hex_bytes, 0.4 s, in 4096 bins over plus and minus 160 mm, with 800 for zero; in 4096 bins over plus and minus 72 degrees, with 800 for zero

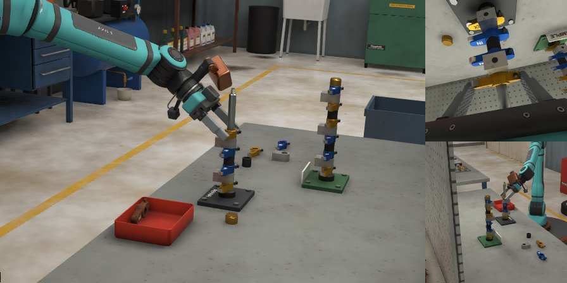R 61 433 1681, 73 64 -24, 31 0 95, 82. Camera 615, 1 26 96, 100 -5 0

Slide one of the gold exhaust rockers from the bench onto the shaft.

8038037FF8008008000AF
